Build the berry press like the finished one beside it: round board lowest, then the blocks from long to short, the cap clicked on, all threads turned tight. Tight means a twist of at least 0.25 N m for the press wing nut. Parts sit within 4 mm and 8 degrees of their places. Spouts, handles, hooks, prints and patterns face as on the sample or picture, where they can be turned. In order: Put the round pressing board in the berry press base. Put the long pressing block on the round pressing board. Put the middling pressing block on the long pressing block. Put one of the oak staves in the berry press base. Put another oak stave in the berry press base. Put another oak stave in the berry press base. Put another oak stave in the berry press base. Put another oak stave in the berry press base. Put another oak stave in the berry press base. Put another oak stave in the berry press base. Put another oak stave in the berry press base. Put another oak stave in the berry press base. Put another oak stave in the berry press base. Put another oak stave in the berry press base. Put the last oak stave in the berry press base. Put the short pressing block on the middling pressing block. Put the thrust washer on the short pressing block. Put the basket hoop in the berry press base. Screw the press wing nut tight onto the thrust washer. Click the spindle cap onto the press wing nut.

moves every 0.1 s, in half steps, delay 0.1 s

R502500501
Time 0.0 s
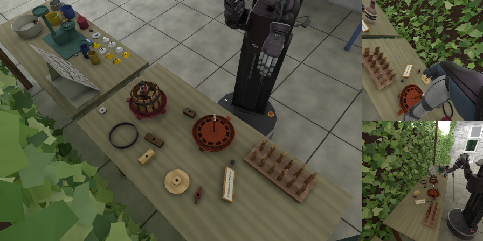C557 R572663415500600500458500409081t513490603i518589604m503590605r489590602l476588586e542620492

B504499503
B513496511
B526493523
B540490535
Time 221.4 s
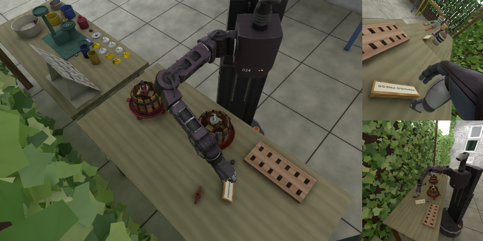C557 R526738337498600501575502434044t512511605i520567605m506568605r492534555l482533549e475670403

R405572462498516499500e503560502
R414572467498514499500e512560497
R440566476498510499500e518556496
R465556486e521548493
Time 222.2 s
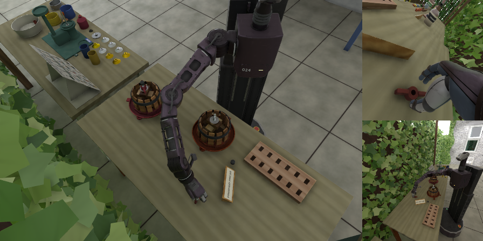C557 R501760326500600500566500425044t512511605i520567605m506568605r492534555l482533549e478689402

hold
hold
R504516501t500505500i500495501m500495500
R504536501
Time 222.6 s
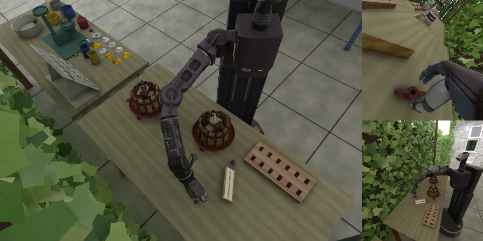C557 R501760326500600500565500424044t512511605i520567605m506568605r492534555l482533549e478689403

R504542501t500505500i500495500m500495500
R502530501t500505500i500494500m500495500
R500516503t500504500i500493500m500495500
Rt500504500m500494500
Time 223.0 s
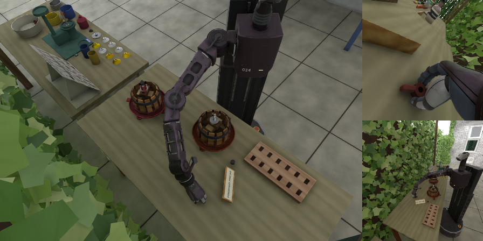C557 R501768326500600500565500424031t512517605i520560606m506561605r492534555l482533549e481695402

Rt500505500i500493500m500494500
Rt500505500i500493500m500494500
Rt500501500i500498500m500494500
Rt501505499i499496499m499498499
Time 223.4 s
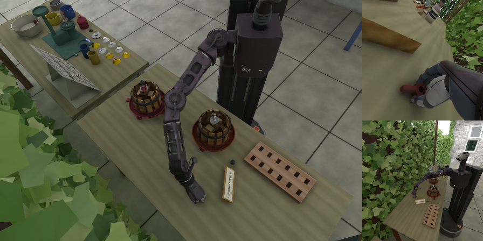C557 R501768326500600500565500424023t512519605i521554606m506555606r492534555l482533549e481695402

Rt501513497i498494498m499496498r500500498l500500499
R503492502t502520494i498490496m499494496l500500498
R503482502t502521494m500493497r500500497
R503456500i499488496m500492497l501500498
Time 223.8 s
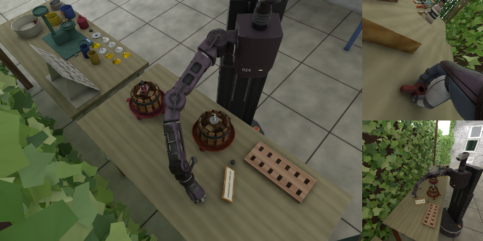C557 R501767326500600500565500424020t512521605i520554606m505554605r492534554l482533548e481695402

R500428500r500500498l501500498
R502398501r500500498e468434508
R502380501r500500498l500500498e470424510
R503368502e473422512
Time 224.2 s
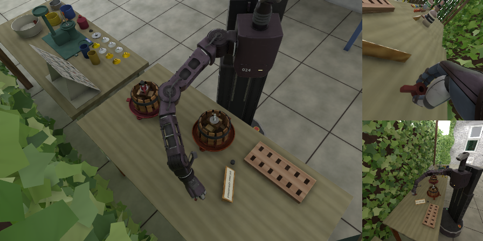C557 R501752326500600500565500424020t512521605i521554606m505554605r492534551l483533546e476686403

R503368502t503520494r500500498l500500498e479428514
R503382502
R502408501
R502440501500498500500r500501498l500501499
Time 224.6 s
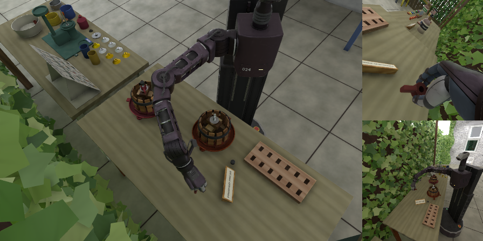C557 R501728326500600500565500424020t512521605i521554606m505554605r492533549l482533544e472672406

R502470501
hold
hold
hold
Rt504520494r500501499l500501500
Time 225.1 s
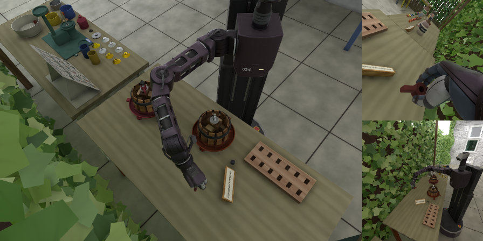C557 R501722326500600500566500425020t512521605i521554606m505554605r492534548l482534543e471668406

B497506495
B492516486
B486529475
B481539467
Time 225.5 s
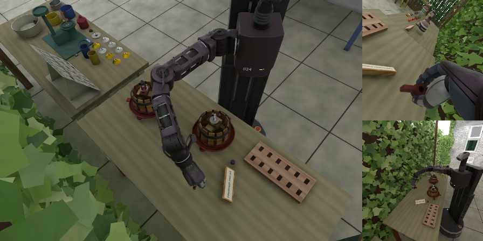C557 R501723329500600500564500423020t512521605i521554606m505554605r492535547l482535543e473668409

B477549459
B474556453
B473560449
B473561448
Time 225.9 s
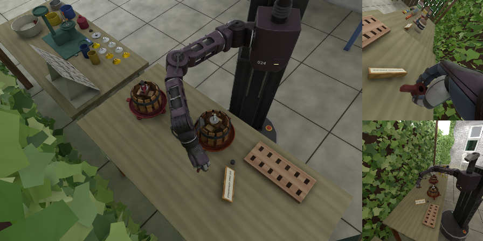C557 R506722346500600500554500416020t513521605i521554606m505554605r492535547l482535543e486668427

B473560450
B475555454
B477550458
B481541464
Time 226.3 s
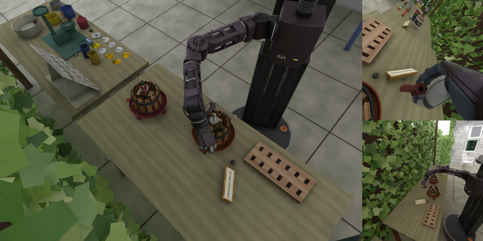C557 R514722365500600500542500409020t513521605i521554606m505554605r492535547l482535543e506669448

B486530474
B491518484
hold
hold
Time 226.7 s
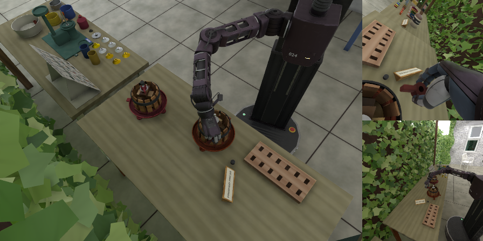C557 R519722373500600500536500407020t513521605i521554606m505554605r492535547l482535543e518669458

hold
hold
hold
hold
